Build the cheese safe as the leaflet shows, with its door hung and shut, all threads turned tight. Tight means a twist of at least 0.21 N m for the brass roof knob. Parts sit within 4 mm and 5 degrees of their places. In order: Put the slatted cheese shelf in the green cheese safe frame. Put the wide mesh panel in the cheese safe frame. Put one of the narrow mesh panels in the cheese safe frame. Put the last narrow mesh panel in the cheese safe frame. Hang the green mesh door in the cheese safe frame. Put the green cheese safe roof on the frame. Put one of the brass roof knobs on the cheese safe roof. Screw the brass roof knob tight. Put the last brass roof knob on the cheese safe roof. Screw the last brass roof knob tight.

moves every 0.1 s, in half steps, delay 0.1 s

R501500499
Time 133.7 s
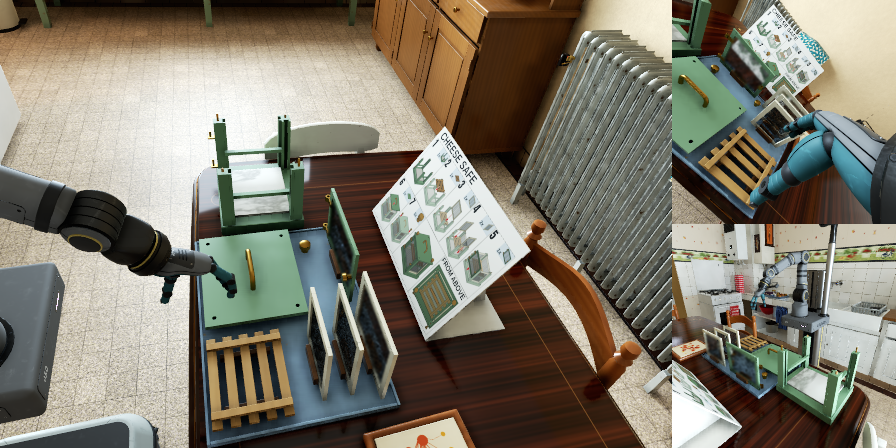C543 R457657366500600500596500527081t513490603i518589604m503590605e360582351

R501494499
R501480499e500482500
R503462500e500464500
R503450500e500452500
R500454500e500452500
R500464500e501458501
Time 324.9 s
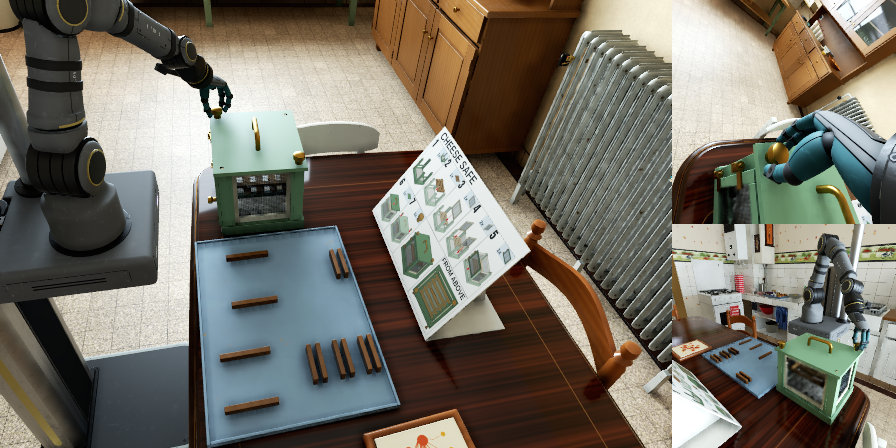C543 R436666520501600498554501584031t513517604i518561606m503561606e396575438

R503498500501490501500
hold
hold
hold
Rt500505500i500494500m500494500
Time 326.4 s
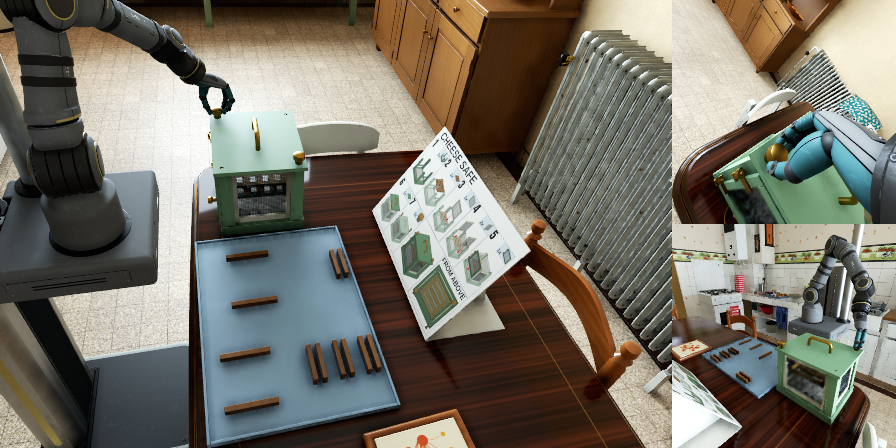C543 R436666520499600499590501543021t512522604i518556605m503555605e389577443

R501498499501610499500
R501498499500608500500
R501498499500608500500
R501498499500608500500
R501498499500608500500
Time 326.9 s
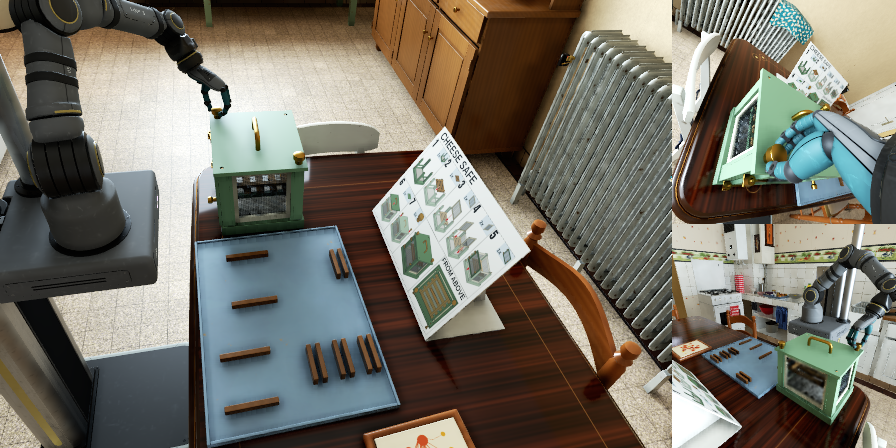C543 R436666520500600500591500458021t512522604i518556605m503555605e381588460

R500498500499596501500
R500500500499578501500
R501498499499550501500
hold
hold
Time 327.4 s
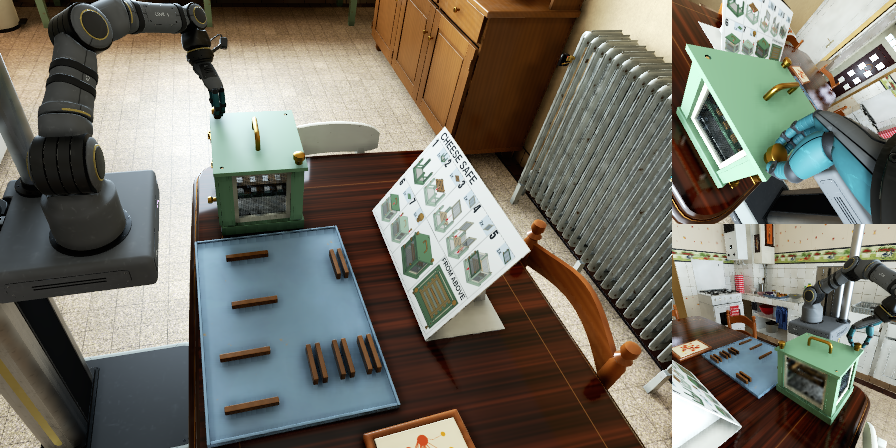C543 R436666520500600499548500413021t512522604i518556605m503555605e387602473

hold
R501498499500476500500t502509497i500493498m500498499
R501498499500452500500t501504499i500497499m500499499
R500498497500428500500t500499500i500501500m500501500
R501498499501418501500t499499500i500501500
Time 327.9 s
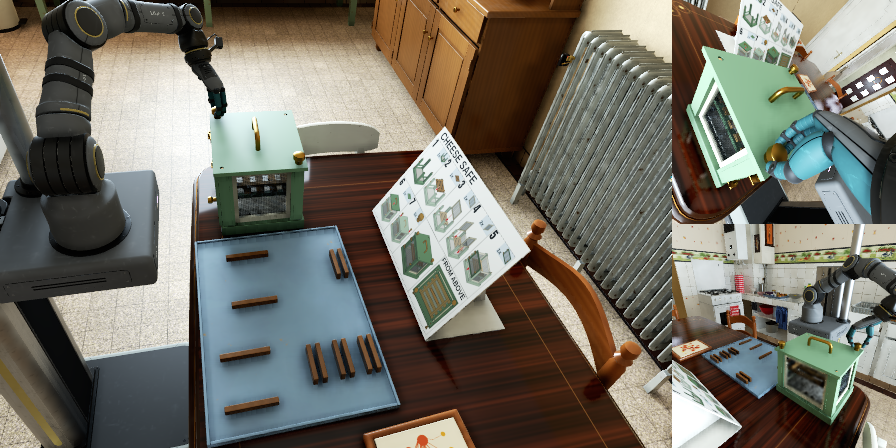C543 R436666520499600499563500423022t513522604i518557605m503556605e386600471

R501498499500410500500t499498500i500501500m500502500
R501498499500410500500t499498500i500502500m500503500
R501498499500408500500t499497500i500503500m500504500
R501498499501410501500
R501500499503418500500t500498500i500501500
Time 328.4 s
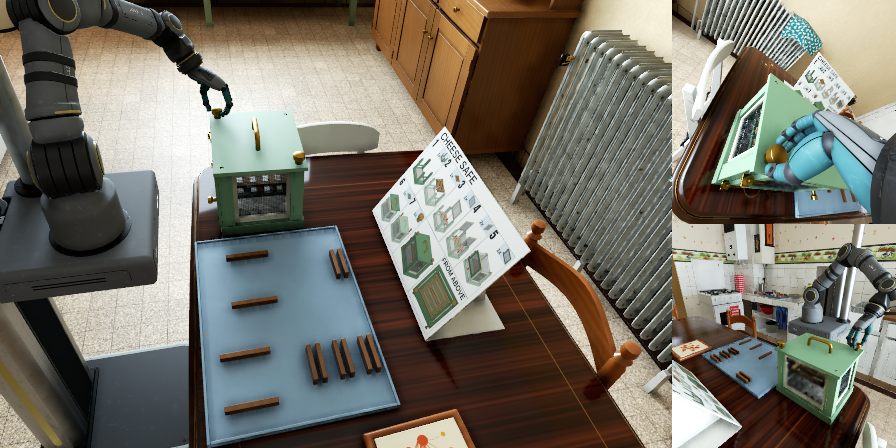C543 R436666520499600499599500484029t512518604i518560605m503560605e381587458

R500500497503432500500
R499500499501458499500t501500500m501501500
R500498500500482500500
hold
hold
